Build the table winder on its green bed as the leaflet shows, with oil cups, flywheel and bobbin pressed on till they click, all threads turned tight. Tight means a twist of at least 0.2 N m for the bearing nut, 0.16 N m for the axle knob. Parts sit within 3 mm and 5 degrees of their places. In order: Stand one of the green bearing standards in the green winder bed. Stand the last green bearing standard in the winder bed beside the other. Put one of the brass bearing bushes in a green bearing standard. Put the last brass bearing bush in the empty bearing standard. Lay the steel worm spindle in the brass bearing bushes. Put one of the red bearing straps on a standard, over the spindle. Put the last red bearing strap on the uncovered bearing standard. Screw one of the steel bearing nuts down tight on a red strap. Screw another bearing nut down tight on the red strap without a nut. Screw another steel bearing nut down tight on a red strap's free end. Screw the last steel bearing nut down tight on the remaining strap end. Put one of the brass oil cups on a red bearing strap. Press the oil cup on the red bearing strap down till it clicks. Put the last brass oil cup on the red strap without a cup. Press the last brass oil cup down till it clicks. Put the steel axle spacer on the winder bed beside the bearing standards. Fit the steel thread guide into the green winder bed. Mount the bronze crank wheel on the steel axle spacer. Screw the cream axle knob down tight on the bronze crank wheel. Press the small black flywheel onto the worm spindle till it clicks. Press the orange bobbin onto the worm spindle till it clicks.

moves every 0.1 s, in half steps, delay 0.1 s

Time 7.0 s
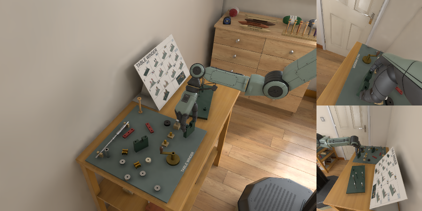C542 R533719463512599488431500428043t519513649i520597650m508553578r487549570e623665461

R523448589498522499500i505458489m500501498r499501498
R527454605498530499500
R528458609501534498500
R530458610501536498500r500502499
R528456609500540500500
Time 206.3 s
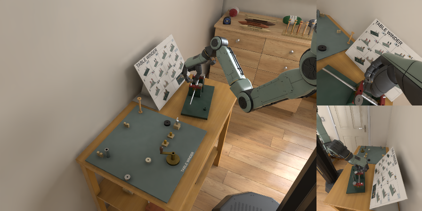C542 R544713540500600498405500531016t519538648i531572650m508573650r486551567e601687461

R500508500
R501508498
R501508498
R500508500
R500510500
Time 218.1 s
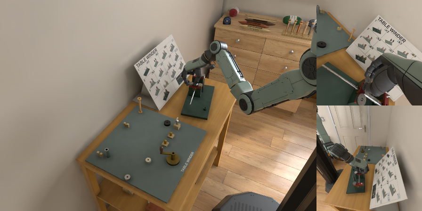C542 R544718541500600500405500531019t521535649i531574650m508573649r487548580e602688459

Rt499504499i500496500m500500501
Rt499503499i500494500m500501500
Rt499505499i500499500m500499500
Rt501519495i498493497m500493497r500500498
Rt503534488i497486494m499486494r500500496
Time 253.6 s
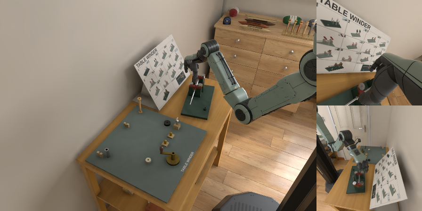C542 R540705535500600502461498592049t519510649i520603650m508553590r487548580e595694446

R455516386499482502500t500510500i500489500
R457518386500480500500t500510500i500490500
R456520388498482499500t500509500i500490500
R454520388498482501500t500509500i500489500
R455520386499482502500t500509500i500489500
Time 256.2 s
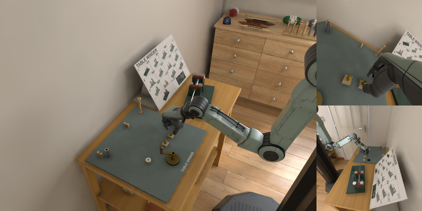C542 R510733461497600503430496571014t519533649i521579650m508553590r487548580e611706409

R500520500
R500514500
R500508500
hold
hold
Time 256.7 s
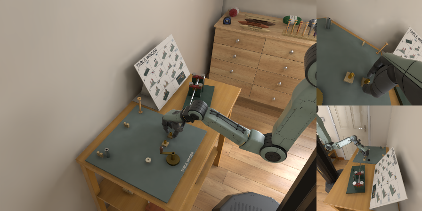C542 R510737461497600503430496571014t519533649i521579650m508553590r487548580e612706408

hold
Rt500505500i500497500
Rt500507500i500496500
Ri500495500
Rt500505500i500495500
Rt500505500i501495500
Rt500505500i501495500
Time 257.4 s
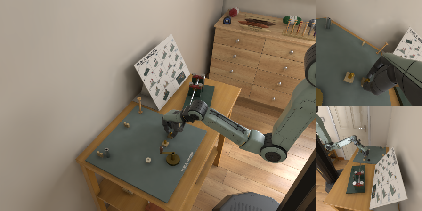C542 R510737461497600503430496571004t520540649i521574650m508553590r487548580e612706408

Rt500501500i501495500
Rt500505498i500496499m500500499r500500499
Rt501511496i501492497m500500497r500500497
Rt502517494i502487495m500500496r500500496
R500492500i503486495m500500496r500500496
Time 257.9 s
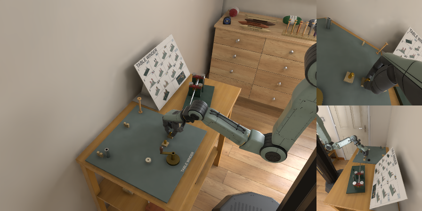C542 R510737461497600503430496571000t519543649i521570650m508553588r487548579e612706408

R500478500i503485495m500500496r500500496
R501460502i502485495m500500496r500500497
R504442509m500500496r500500497
R510430524500506500500m500500496r500501497
R521424543500516500500
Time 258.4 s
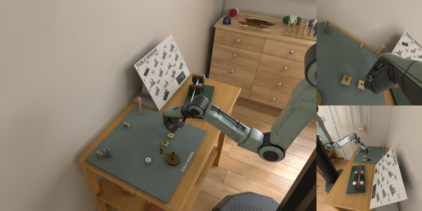C542 R511729462496600503430495571000t519544648i522570650m508553582r487548573e610706410

R532426563499528498500m500500497r500501497
R540434580499536498500m500500497
R545454591501542498500
R551476599501546498500m500501498r500502499
R553492602501548498500
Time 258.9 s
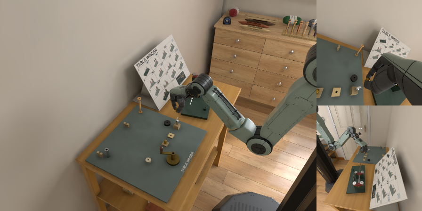C542 R520711480497600503452496588000t519544648i521570650m508553577r487550569e601703417

R553496602501548498500
R551496601502548499500
R552498604502548499500
R553498602502546499500
R551496599502542499500
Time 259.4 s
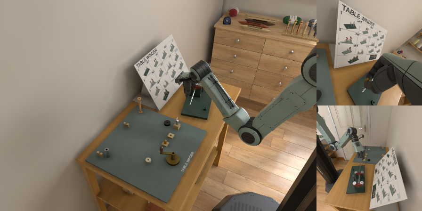C542 R535709508499600503495497600000t519544648i521570650m508554576r487552568e595700428

R547498592502536499500
R542500582502530499500
R535504570502524499500
R530510558502516499500
R521516543502508499500
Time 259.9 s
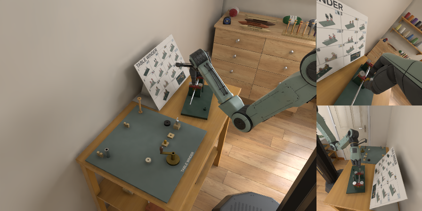C542 R548709533501600504528496596000t519544648i521570650m508554576r487552568e591694443

R514522525500504500500
R507518512
R503508505
R500502500
hold
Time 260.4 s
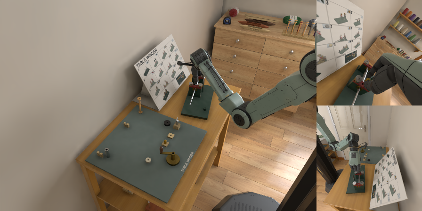C542 R551713539501600504531496595000t519544648i521570650m508554576r487552568e592693444

hold
R498502499502500499500
R499506498503500497500
R499510496501500496500
R497512497501500496500
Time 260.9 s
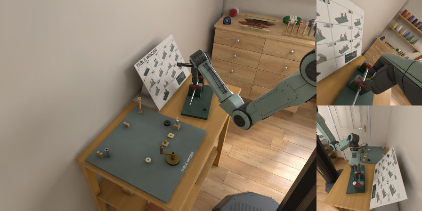C542 R550714538503600505531494595000t519544648i521570650m508554576r487552568e592694443

R499510498
R501508498
R500506500
R500504500
R500504500
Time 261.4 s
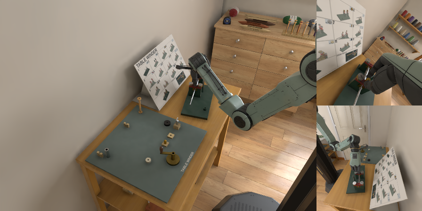C542 R550716538504600505531494595000t519544648i521570650m508554576r487552568e592694442

R500504500
R500504500
R500506500
hold
R500506500
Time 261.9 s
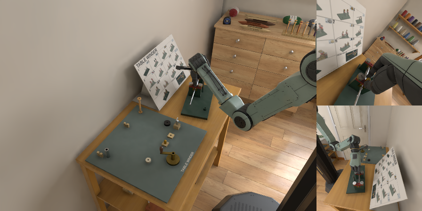C542 R550717538504600506531493595000t519544648i521570650m508554576r487552568e592694442

R498504499
hold
hold
Rt503513496r500500499
Rt501506498i501493498
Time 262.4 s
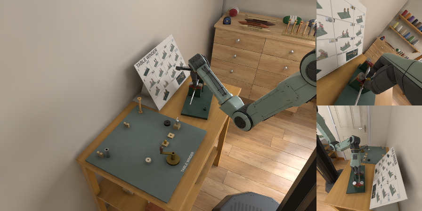C542 R550718538504600506531494595000t519544648i521570650m508554576r487552568e592695442

R501498498t499500500i500501500r500500501
Rt500499500r500500501
R500498500
Rt500499500i500501500
R500496500t500499500
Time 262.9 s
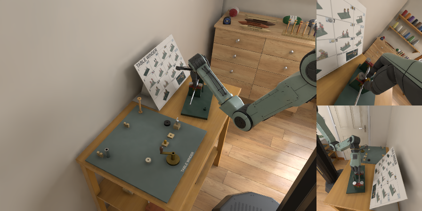C542 R550718538504600506531494595002t519542649i521572650m508554576r487552568e592695442

R500490500t500495500i499505500m500500501r500499501
R500484500501500502500t500494500i499505500m500498505r500498505
R502478501503500505500m500497507r500499506
R502474501503500505500m500500506r500499507
R503474505501500504500m500500504r500499506
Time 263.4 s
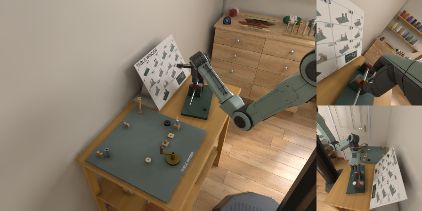C542 R550713538501600507531493595010t519536649i520578651m508552583r487550575e592694442

R505478512500500506500
R509488519500500506500m500500503r500499503
R510498524501500504500
R507506519501500502500m500500503
R505510512501500502500m500500503
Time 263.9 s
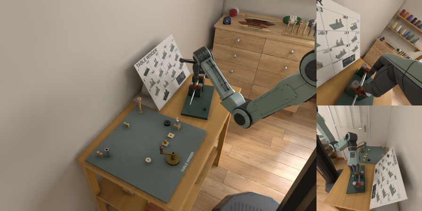C542 R552710543496600508531494595010t519536649i520578651m508552587r487548580e593693445

R503510505
R502508501m500501502
R501510498
R499512498
R499512498
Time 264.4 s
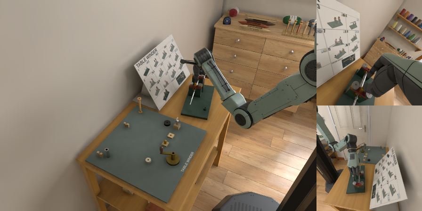C542 R552712544495600508531494595010t519536648i520578651m508553590r487548580e594694445

R501518498t500498500
R501520498
R501522498t500496501
R499522498
R499524498t501495502
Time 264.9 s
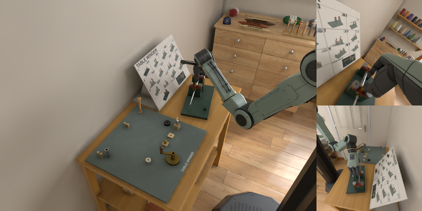C542 R552713543495600508531494595008t519538647i520578651m508553590r487548580e594694444

hold
Rt501493502
Rt501492503
Rt501491503
hold
R498518499t501490502
R499512502
R499506502t500489502
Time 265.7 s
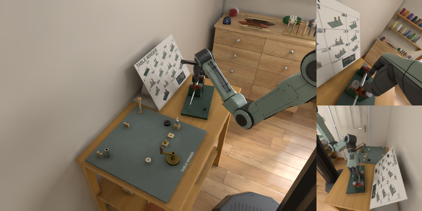C542 R552713543495600508531494595009t519537649i520578651m508553590r487548580e594694445

R498500501
R498496499
R499494498
R500488500t500504499
R500484500t500507498
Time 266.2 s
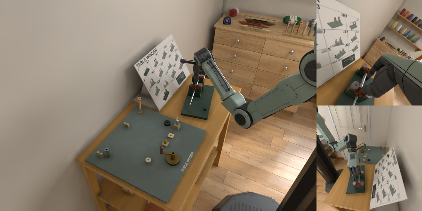C542 R552712544496600508531494595019t519528650i520578651m508553590r487548580e594694445

R500476500
R500470500
R500470500
R500476500t500501500
R500486500
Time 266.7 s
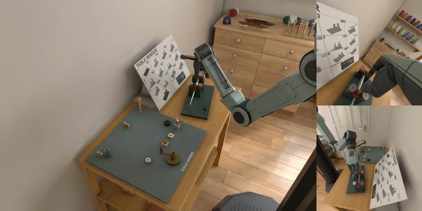C542 R552705544496600508531494595012t520534649i520578651m508553590r487548580e592692447

hold
hold
R500500500
R499500498t500499500i500501500
R492502483500496500500t500498500
R482504466500492500500
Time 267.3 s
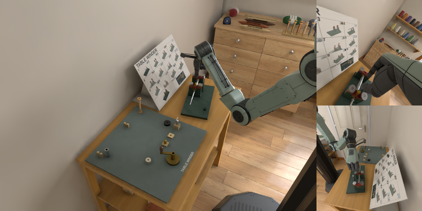C542 R552703543496600508531494595012t520535649i520578651m508553590r487548580e592692448

R473504447500488500500
R465504432500482500500
R457510415499476498500
R451512406499472498500
R449514401499466498500
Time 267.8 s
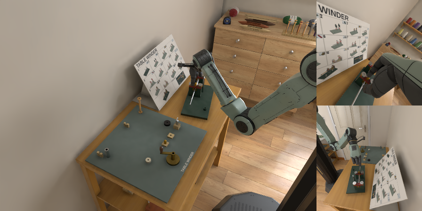C542 R542705525495600508514493599014t520533649i521579651m508553590r487548580e593697438

R447516398498464499500
R448518396498462499500
R446520396497460497500
R446524396497460497500
R445526398498458499500
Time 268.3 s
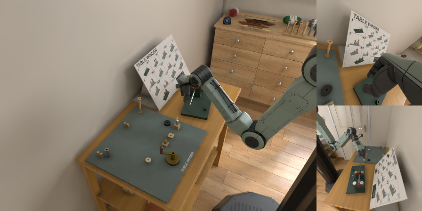C542 R526711493496600505475494597014t520533649i521579651m508553590r487548580e599703420

R447526398498458499500
R449528399499462498500
R448528403499464498500
R451530408498468499500
R456528419498474501500
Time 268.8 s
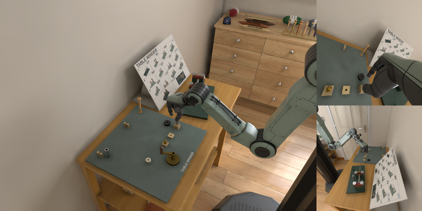C542 R512718465497600504443495582014t520533649i521579651m508553590r487548580e604705412

R463526430498478499500
R469522440500482500500
R475518449500486500500
R480512461498490501500
R485510473498494501500
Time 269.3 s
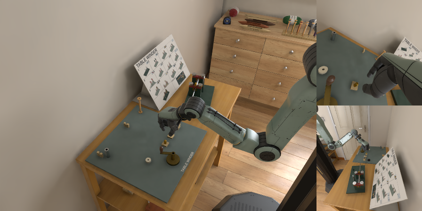C542 R504724451497600504431495572014t520533649i521579651m508553590r487548580e605705409

R492506485
hold
hold
hold
R501512502
R501528502
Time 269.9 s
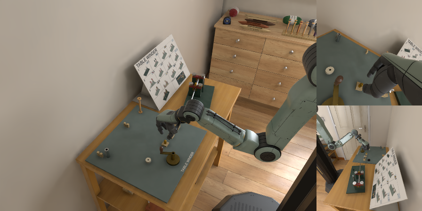C542 R503725448496600503430495571014t520533649i521579651m508553590r487548580e605705409

R500536500
R500538500
R502534501500498500500
R502528501
R500520500500500500500
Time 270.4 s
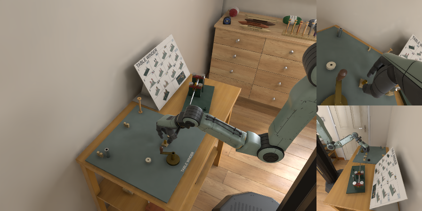C542 R503734448497600503429496571014t520533649i521579651m508553590r487548580e609706408

R500516500
hold
hold
hold
Rt500504500i501495500
Rt500505500i501493500
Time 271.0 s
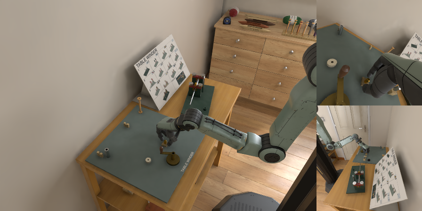C542 R503737448497600503430496571014t520533649i521579651m508553590r487548580e609706408

Rt500505500i501493500
Rt500504500i501493500
Rt500504500i501493500
Rt500504500i501493500
Rt500501500i500497499
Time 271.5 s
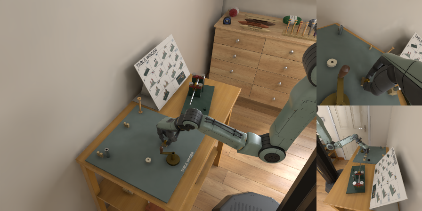C542 R503737448497600503430496571002t520540649i522569651m508553590r487548580e609706408

Rt500506498i501491497m500500499r500500499
Rt501512496i502486494m500499496r500500496
Rt502516495i503484494
R500492500m500500496r500500496
R500478500m500500496r500500497
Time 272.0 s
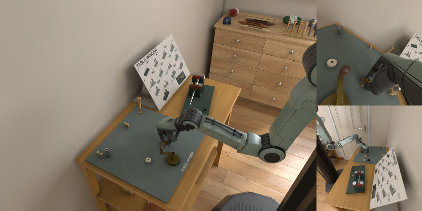C542 R503737448497600503430496571000t520541648i523567651m508552586r487548576e609706408

R503462505m500500496r500500497
R505448512m500500496r500500497
R512440530500504500500m500500496r500501497
R524436554500510500500m500500496r500501497
R536440574501518498500
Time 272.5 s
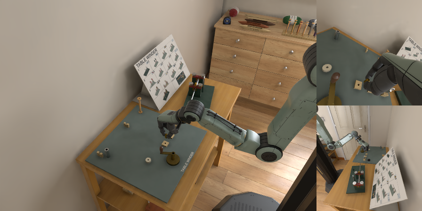C542 R505726451496600503431495572000t519541648i523567651m508552580r487549572e606705409

R541446586501522498500i501485494m500501497r500501498
R545454593501526498500
R548460598500528500500
R548470603500530500500t503515495m500501500r500502499
R548478605501532498500
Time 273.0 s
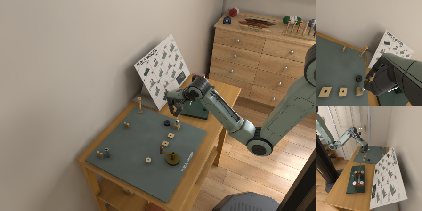C542 R518711478497600503450496586000t519541648i522566650m508553576r487550569e599703418

R550484605501534498500
R550488605502536499500
R550490605502536499500
R550490605502536499500
R550490605502534499500
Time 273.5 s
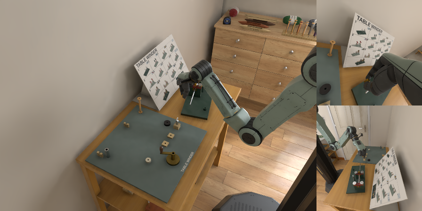C542 R530707504498600503477497597001t519541648i522566650m508554576r487552568e595700428

R550490605502534499500
R550492605502534499500
R550494605502532499500
R548496603502528499500
R546500598502526499500
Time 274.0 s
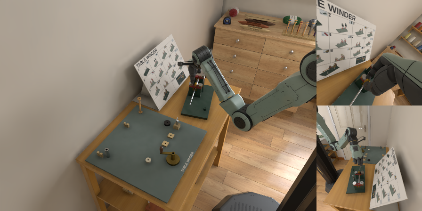C542 R546704536500600503511497599001t519541648i522566650m508554576r487552568e591692447

R543508591502522501500
R536514579502518501500
R530520564502514499500
R523524552502510499500
R517528536502506501500
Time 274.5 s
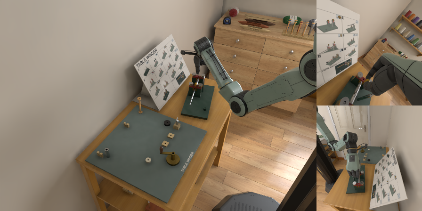C542 R556708558501600503529497596001t519541648i522566650m508554576r487552568e591685458

R509528521
R504522507
R499510502
hold
hold
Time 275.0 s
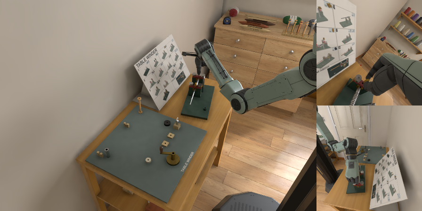C542 R558713562501600504530496595001t519541648i522566650m508554576r487552568e592685459

hold
R500502500
R502506501
R501510502
R501512502
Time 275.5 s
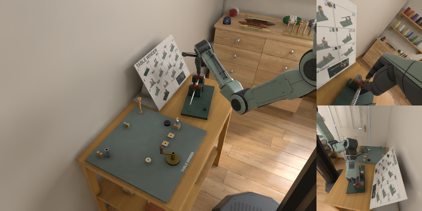C542 R558714562501600504530496595001t519541648i522566650m508554576r487552568e592686459

R500510500
R500506500
R500504500
R500504500
R500504500
